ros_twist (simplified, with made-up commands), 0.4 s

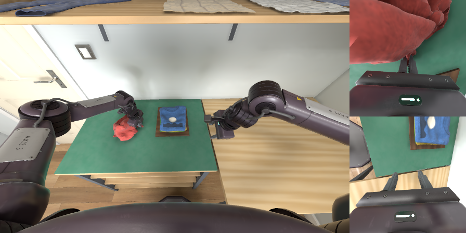R 439 -179 1021, 33 16 -93, 94 4 34, 55. L 615 243 819, 15 -5 -99, 94 -30 16, 4. Base. Head 0 50. Camera 133 0 1489, 64 0 -77, 0 -100 0

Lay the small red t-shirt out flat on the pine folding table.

right_twist: {linear: {x: 0.000, y: 0.000, z: 0.000}, angular: {x: 0.00, y: 0.00, z: 0.00}}
right_gripper: {position: 0.055}
left_twist: {linear: {x: -0.002, y: 0.002, z: 0.005}, angular: {x: 0.00, y: -0.02, z: 0.00}}
left_gripper: {position: 0.001}
cmd_vel: {linear: {x: 0.000, y: 0.000}, angular: {z: 0.000}}
head: {pan: 0.00, tilt: 0.00}
